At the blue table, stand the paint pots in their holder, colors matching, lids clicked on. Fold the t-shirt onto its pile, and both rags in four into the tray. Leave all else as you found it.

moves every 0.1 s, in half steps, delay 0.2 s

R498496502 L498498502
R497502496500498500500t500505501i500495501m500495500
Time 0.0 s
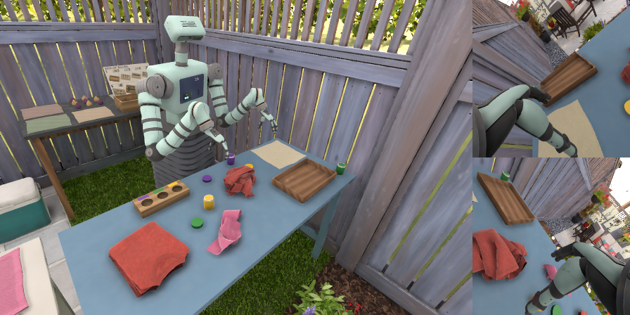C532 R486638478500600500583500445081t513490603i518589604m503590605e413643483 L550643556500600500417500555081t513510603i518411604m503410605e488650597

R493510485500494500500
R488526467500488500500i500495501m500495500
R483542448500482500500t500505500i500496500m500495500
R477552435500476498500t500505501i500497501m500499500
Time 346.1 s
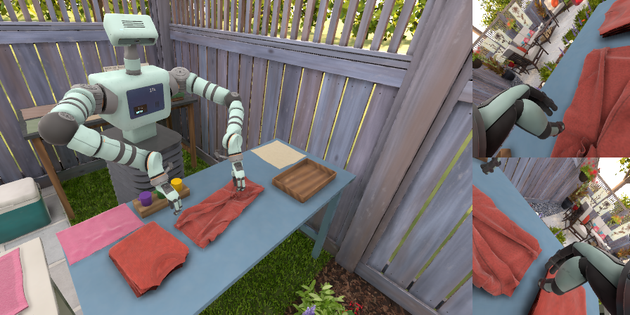C532 R448664413500600500574500433019t513524605i518555605m503555605e380574397 L508665451498600502458497591022t513478604i518444605m503443605e500599543

L489466473498522498500
L493478485498514500500
L497488494498506500500
L498494500
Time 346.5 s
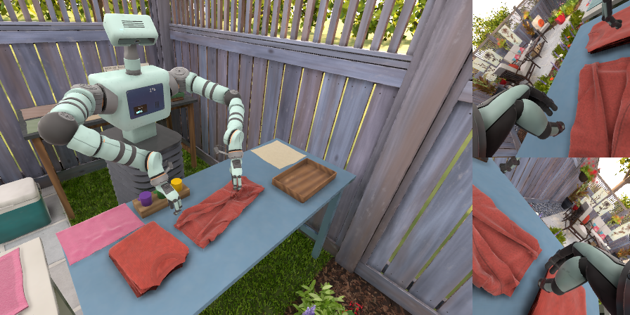C532 R448664413500600500574500433019t513524605i518555605m503555605e380574397 L505657444500600500476500597022t513478604i518444605m503443605e499595538

hold
hold
L502500510500504500500
L505506517500510500500
L511512529500518500500
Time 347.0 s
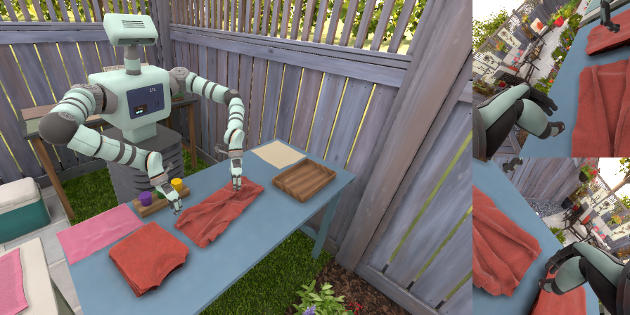C532 R448664413500600500574500433019t513524605i518555605m503555605e380574397 L505657443500600500477500597022t513478604i518444605m503443605e499594538

L517516540500526500500
L520518547500530500500
L520518549500532500500
L520520549500532500500
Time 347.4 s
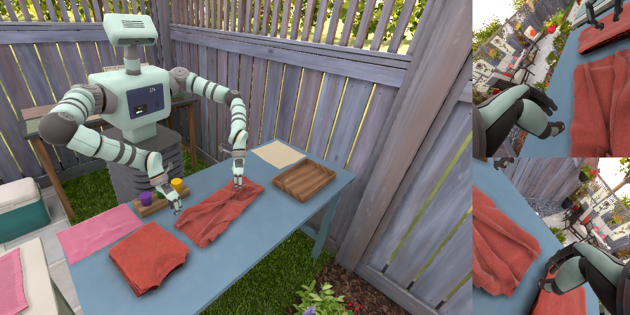C532 R448664413500600500574500433019t513524605i518555605m503555605e380574397 L508660449500600500490500600022t513478604i518444605m503443605e500596543

L520520549500532500500
L518520548500532500500
L520520547500532498500
L520520549500532498500
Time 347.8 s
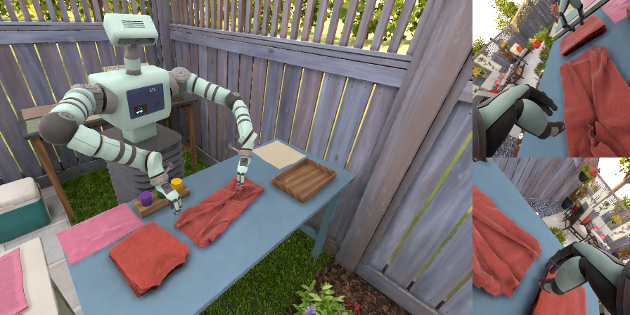C532 R448664414500600500574500433019t513524605i518555605m503555605e380574397 L513664459499600500514500599022t513478604i518444605m503443605e501602550

L520520549502532500500
L518520548500530500500
L515516542500528500500e496510499
L512512533500522500500e497504492
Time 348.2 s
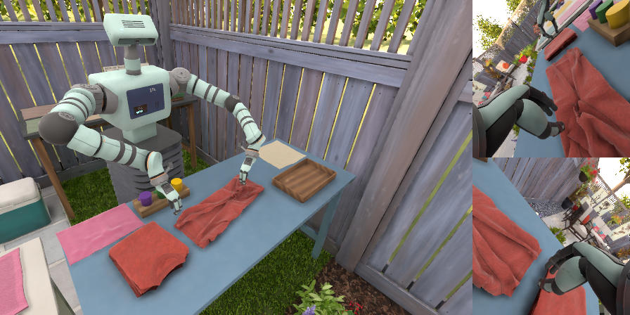C532 R448664414500600500574500433019t513524605i518555605m503555605e380574397 L518669470500600500538500593022t513478604i518444605m503443605e500607554

L508506521502514498500
L502502510502506498500
hold
L498496500500500500500
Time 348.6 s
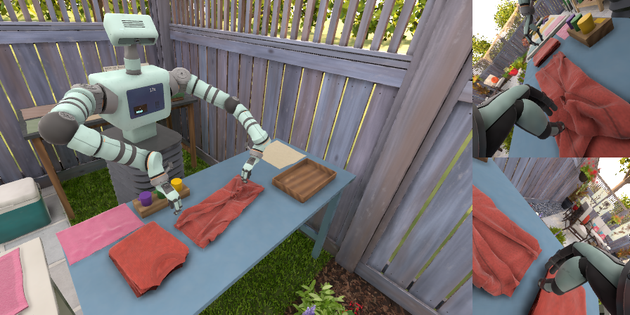C532 R448664414500600500574500433019t513524605i518555605m503555605e380574397 L521673477500600500552500585022t513478604i518444605m503443605e499608555

hold
Lt500502500i500498500m500499500
L490500504
L483502505i500499500m500499500
L471506507500502500500
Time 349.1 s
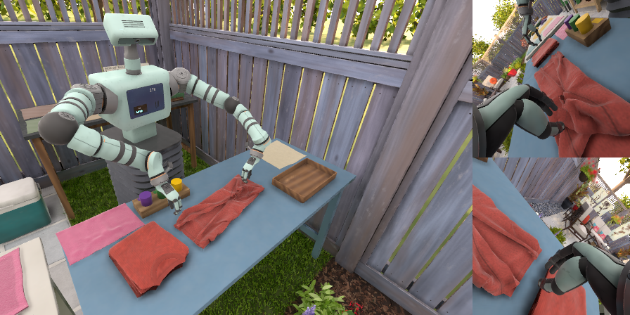C532 R448664414500600500574500433019t513524605i518555605m503555605e380574397 L521673477500600500553500585022t513478604i518443605m503443605e499608555

L457510507
L451512508500502500500
L449512509
L447512509500502502500
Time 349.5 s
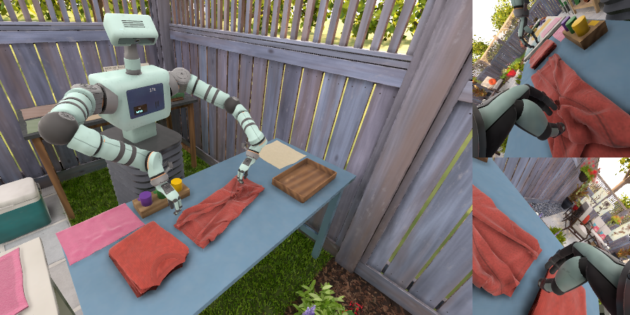C532 R448664414500600500574500433019t513524605i518555605m503555605e380574397 L515675478500600500554500584025t512480604i518442605m503442605e499610558

L448514507500504502500
L455522508
L463530506
L476538504
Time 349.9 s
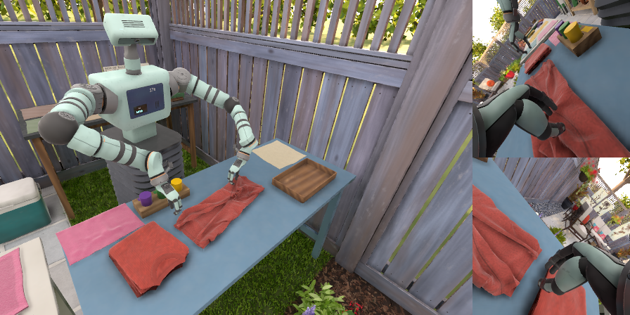C532 R448664414500600500574500433019t513524605i518555605m503555605e380574397 L504679479500600500555500583025t512480604i518442605m503442605e498611563

L488542502
L496532501
L498520502
hold
